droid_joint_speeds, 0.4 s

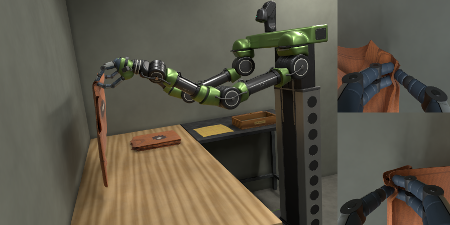R joints 16 63 70 35 -27 144, 924 -410 559, 93 -10 -35, -36 -12 -93, 0, tips 0 -6 144, 12 6 146, -12 6 146. L joints 2 71 53 39 -17 141, 991 206 560, 93 -10 -34, 33 -13 93, 0, tips 0 9 146, 12 -8 145, -12 -8 145. Torso joints 561. Base. Camera 1070 1416 646, -27 -94 -20, -95 30 -12

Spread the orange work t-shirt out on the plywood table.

[0.00, 0.00, -0.01, 0.00, 0.00, 0.00, 1.00, 0.000, 0.000, 0.000, 0.000, 0.000, 0.000, 0.000, 0.000, 0.000, 0.00, 0.00, -0.01, 0.01, 0.00, -0.01, 1.00, 0.000, 0.000, 0.000, 0.000, 0.000, 0.000, 0.000, 0.000, 0.000, 0.000, 0.000, 0.000, 0.000]
